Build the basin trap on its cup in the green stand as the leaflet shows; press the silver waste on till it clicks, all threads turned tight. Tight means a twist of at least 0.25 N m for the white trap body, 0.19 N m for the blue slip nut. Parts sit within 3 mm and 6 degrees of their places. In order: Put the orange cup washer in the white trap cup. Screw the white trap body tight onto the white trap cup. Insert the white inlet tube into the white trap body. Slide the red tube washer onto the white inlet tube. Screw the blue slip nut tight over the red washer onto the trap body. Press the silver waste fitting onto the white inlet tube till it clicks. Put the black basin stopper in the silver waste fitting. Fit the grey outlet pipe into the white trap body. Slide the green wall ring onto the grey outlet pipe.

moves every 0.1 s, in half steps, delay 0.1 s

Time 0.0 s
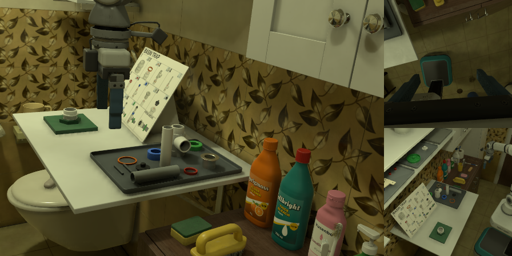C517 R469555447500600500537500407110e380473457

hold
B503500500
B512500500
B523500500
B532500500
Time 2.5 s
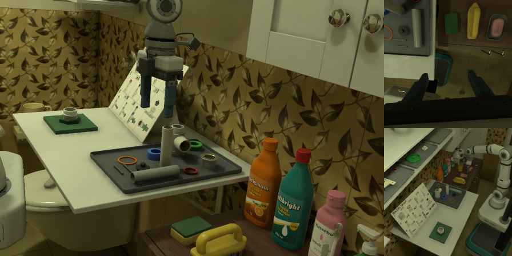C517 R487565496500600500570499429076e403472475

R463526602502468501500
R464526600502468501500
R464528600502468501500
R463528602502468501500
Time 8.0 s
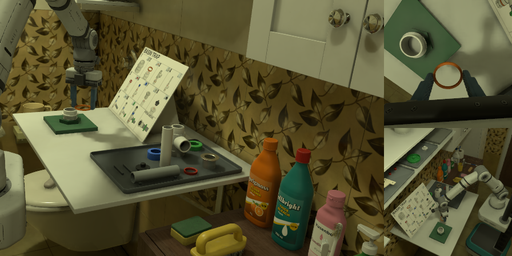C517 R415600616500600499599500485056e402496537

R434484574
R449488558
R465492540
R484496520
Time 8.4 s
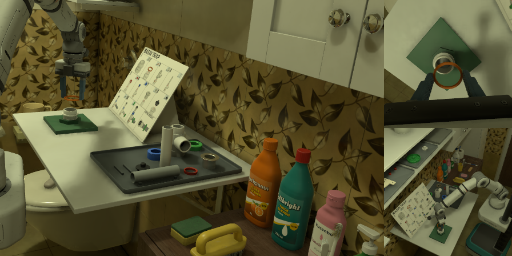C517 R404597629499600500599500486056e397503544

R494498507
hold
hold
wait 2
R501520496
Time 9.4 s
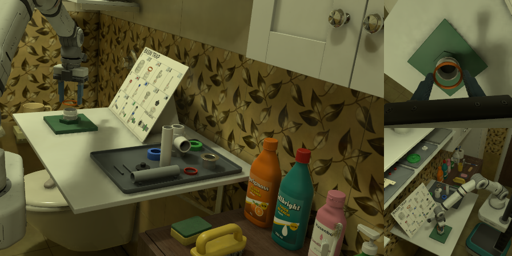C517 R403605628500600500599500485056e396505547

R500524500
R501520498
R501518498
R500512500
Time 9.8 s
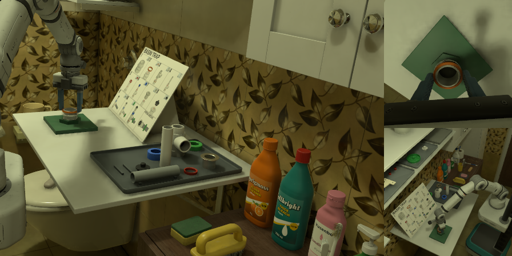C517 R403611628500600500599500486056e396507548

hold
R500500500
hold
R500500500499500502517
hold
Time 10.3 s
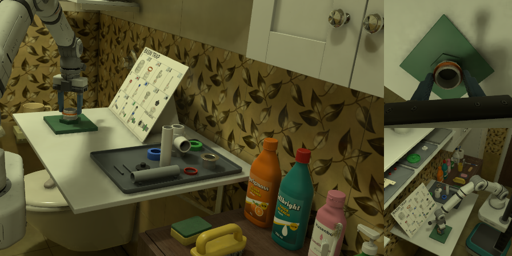C517 R403612628500600500599500486056e397507549

R500500500500500500500
hold
hold
hold
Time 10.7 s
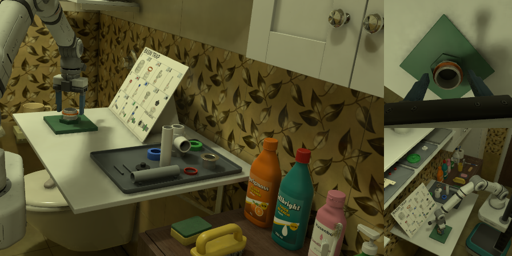C517 R403612628500600500599500486073e397507549

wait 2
R502476499
R509452497500498500486
R529436486500494500500
R551436476500484500500
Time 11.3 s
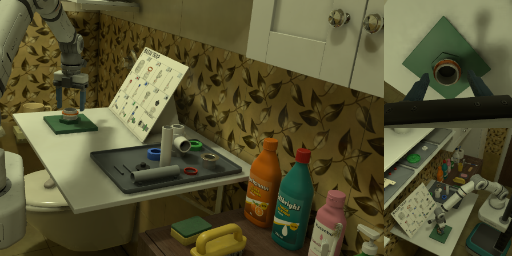C517 R404605628500600500599500487068e398503545

R568450468500458500500
R578468463500434500500
R588480457500430500500
R595484455500434500500
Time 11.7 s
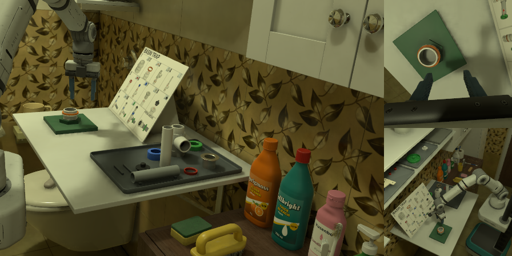C517 R420596620500600500597500522059e405497537

R597486454498436499500
R597484454498436499500
R597486454500436500500
R597484454500438500500
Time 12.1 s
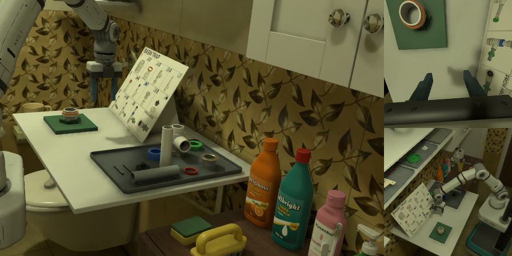C517 R441592610499600500576501565059e414494531

R597484454500438500500
R597486456501436498500
R597486454501436498500
R595486453500438500500
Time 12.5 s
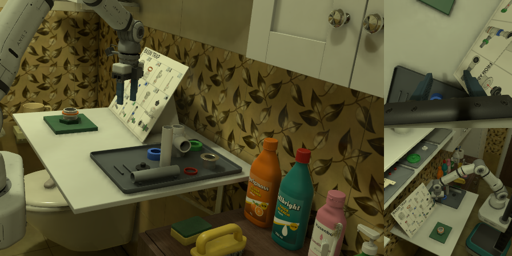C517 R462589599500600500538500593059e422493525

R597486454500438500500
R597486454500436500500
R595486453500434500500
R592488457501434498500
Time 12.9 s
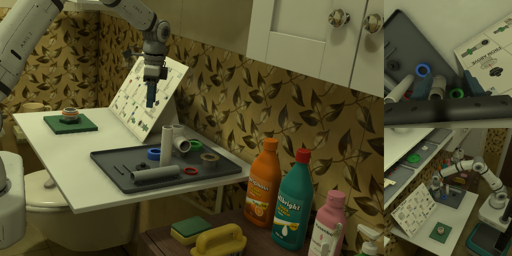C517 R483586589499600500491500600059e431494521

R583498460501440498500
R570510467501452498500
R546526478498472499500
R524532488
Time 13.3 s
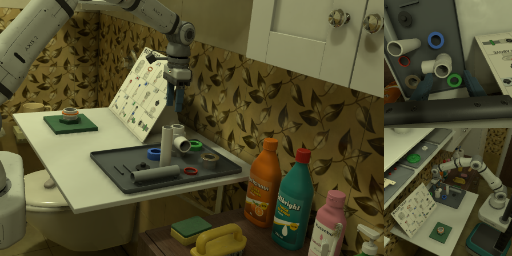C517 R500587581500600500453499588059e439498520

R507524496
hold
hold
R500498500
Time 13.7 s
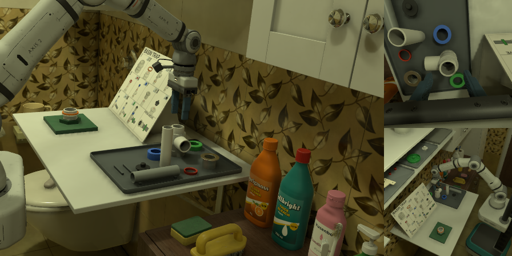C517 R501591580500600500451500587059e440499520

R500502500
R500516500
R498532499
R498542499
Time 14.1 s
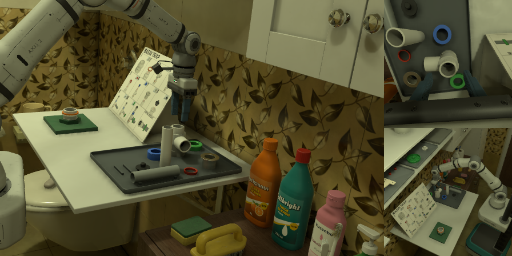C517 R501594580500600500451500587059e441500521

R498542499
R498538499
R498530499
R500516500
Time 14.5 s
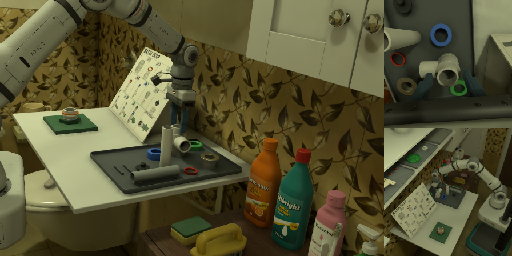C517 R501603580500600499451500587059e442502523

hold
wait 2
R500500500
R500500500502500501470
hold
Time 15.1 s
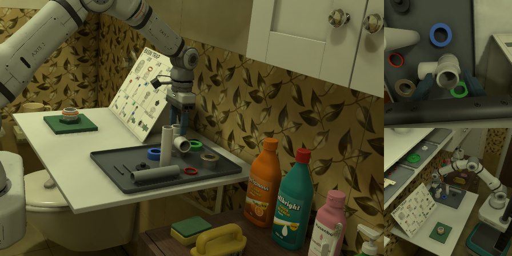C517 R501603580500600500451500587059e443502523

hold
hold
hold
hold
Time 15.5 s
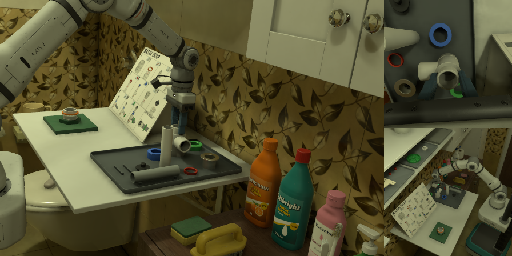C517 R501603580499600500451499587040e443502522

R500486500
R500464500
R496436501
R488412505
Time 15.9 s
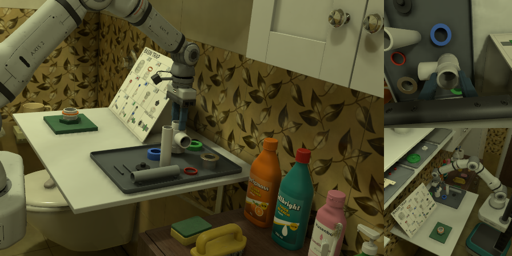C517 R501596580500600500451499587040e441500521

R469406514498498499500
R444420525498496499500
R421446535500494500500
R407474539500492500500
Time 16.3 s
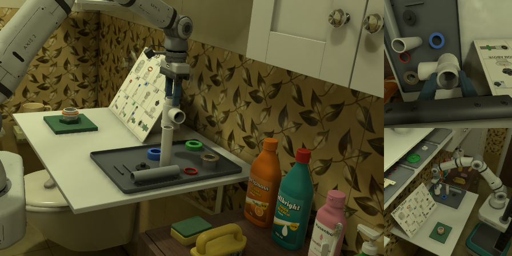C517 R490579585500600500449500586040e432493519

R402492542500490500500
R401498545499490502500
R401500545499492502500
R401498544502492501500
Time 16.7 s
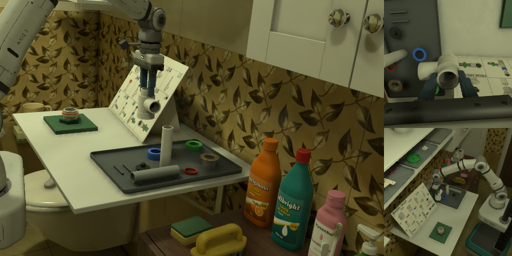C517 R469579595500600499443500582040e422490521

R399500543502492501500
R399500543500492500500
R401500544500492500500
R401500544499492502500
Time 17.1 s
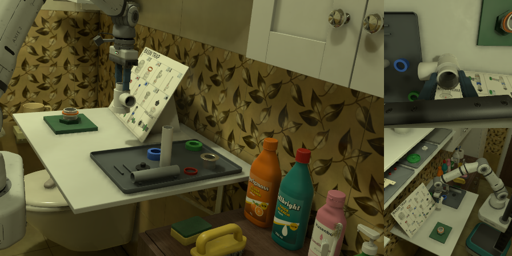C517 R447579605500600500438500579040e413489524

R399500543499492502500
R399500543500492500500
R401500544502492501500
R401498544502492501500
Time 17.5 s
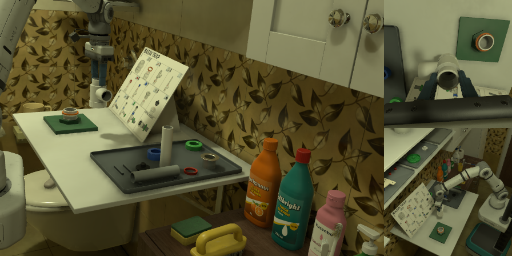C517 R425579614500600500434500575040e405491529

R401500544500492500500
R401500544500492500500
R416500537499492502500
R438500527
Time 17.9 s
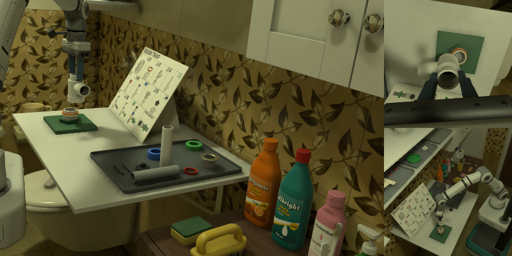C517 R405579624500600499429501570040e397495536

R464500516502498501500
R486500506
hold
hold
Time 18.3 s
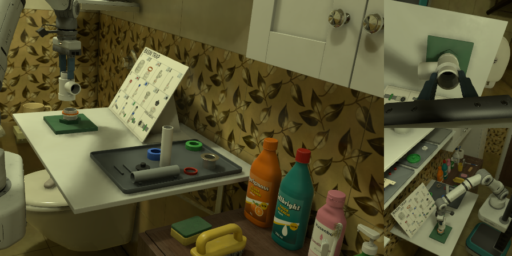C517 R400579626500600500428500570040e395496537

hold
hold
R505516504
R510532509
R511542512
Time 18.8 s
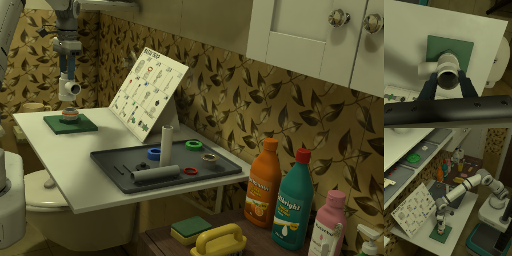C517 R401581626500600500428500570040e395497539

R510540509500498500500
R505532504
R502520501
R501510498
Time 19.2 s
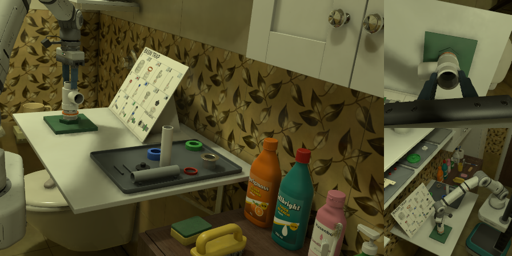C517 R403589628500600500428500569040e396500542

hold
hold
hold
hold
R500500500500546500500
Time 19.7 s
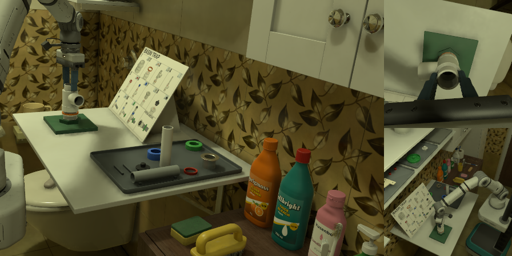C517 R403590628500600500428500569040e396500541

R500500500500592500500
R500500500498608499500
R500500500498610499500
R500500500498610499500
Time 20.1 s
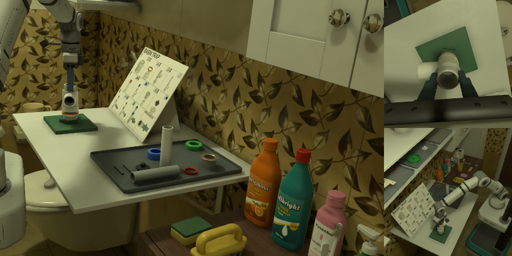C517 R403590628500600500495500600040e396500542

R501500498500610500500
R501500498500610500500
R501500498498608499500
R500500500498608499500
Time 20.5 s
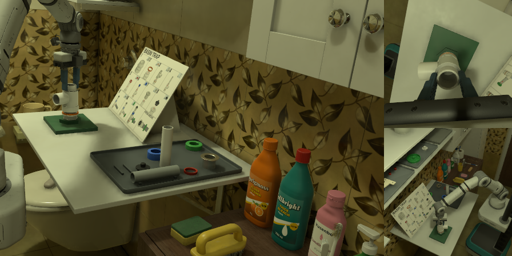C517 R403590628500600501570499572040e396500541

R501500498498610499500
R501500498498610501500
R501500498498610501500
R501500498498610499500
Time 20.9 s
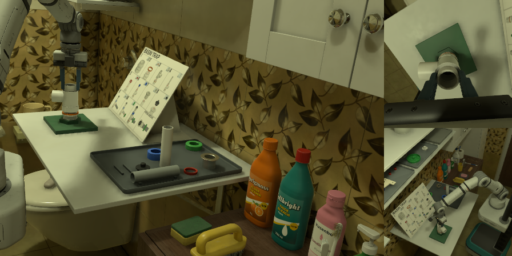C517 R403590628500600500600500497040e396500542

R501500498500608500500
R501500498500608500500
R501500498498610499500
R501500498498610499500
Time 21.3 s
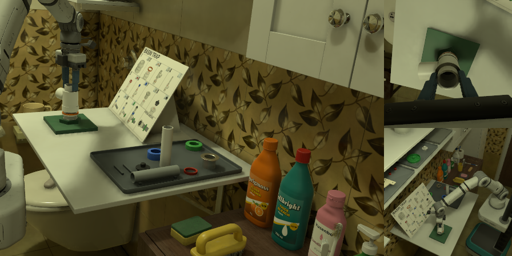C517 R403590628500600500566500425040e396500542

R501500498498610499500
R501498498500610500500
R499498498498610499500
R499500498498608499500
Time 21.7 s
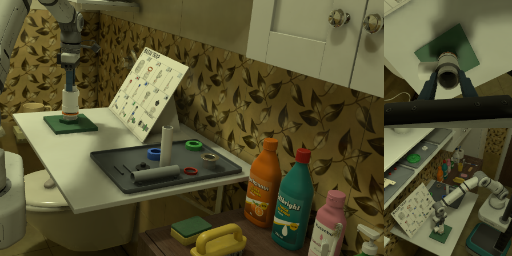C517 R403590628499600500489500401040e396500542

R499500498498608499500
R499498498498610499500
R499498498498610499500
R499498498498610499500
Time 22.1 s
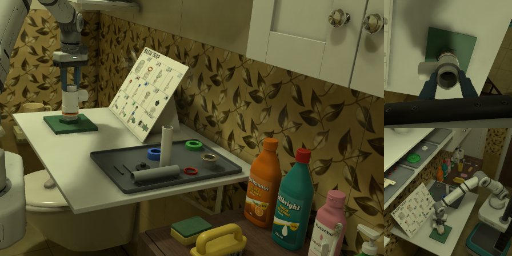C517 R403590628500600501420500440040e396500541

R499498498498602499500
R499498498498564499500
hold
hold
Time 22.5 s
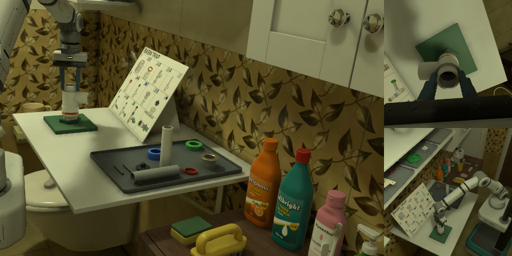C517 R403590628500600500401500485040e396500541

hold
R500500500500500500510
hold
hold
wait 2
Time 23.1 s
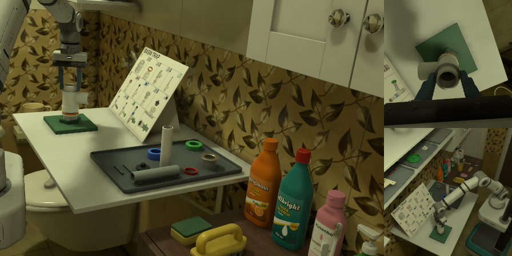C517 R403590628500600500401500485050e396500542

hold
R500500500499476502500
R500500500499432502500
R501500498500400500500
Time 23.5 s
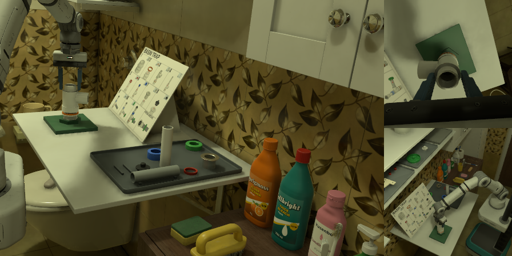C517 R403590628499600500407499462050e396500542

R501498498500390500500
R500498500500390500500
R500500500500390500500
R500500500500390500500
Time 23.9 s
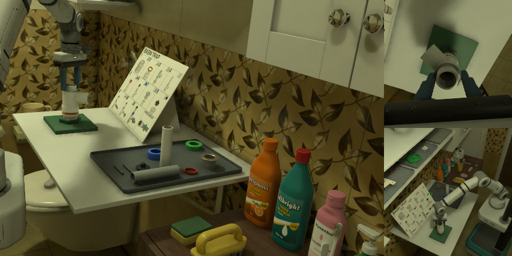C517 R403590628500600500465500406050e396500542

R500500500500390500500
R500500500499390502500
R500500500499390502500
R500498500500390500500
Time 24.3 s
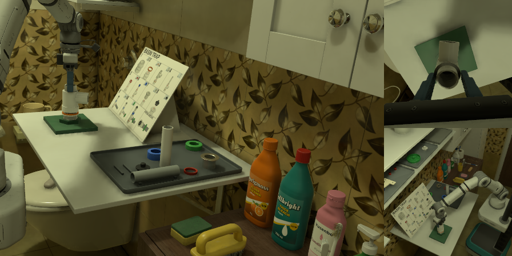C517 R403590628500600500545500411050e396500542

R500498500500388500500
R498500499500388500500
R500500500500390500500
R500500500500390500500
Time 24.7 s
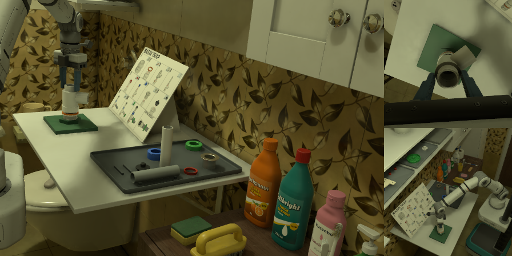C517 R403590628500600500597500474050e396500542

R500500500500390500500
R500500500500390500500
R500500500500390500500
R501500498499390502500
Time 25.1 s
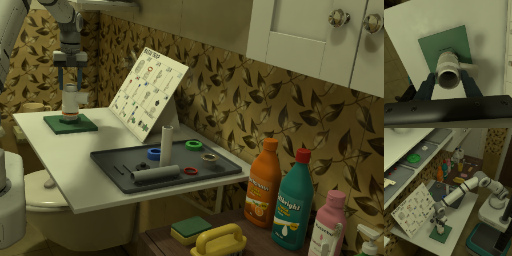C517 R403590628500600500584500554050e396500542

R501500498499390502500
R500498500500388500500
R500498500500388500500
R500500500500390500500
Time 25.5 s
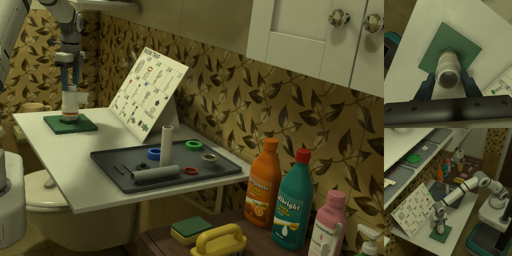C517 R403590628500600500516500599050e396500542

R500500500500390500500
R500500500502390501500
R500500500502390501500
R500500500500390500500
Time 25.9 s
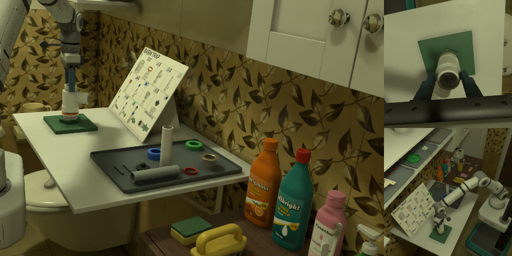C517 R403590628500600500438500579050e396500541

R500500500500390500500
R500500500500414500500
R500498500500458500500
hold
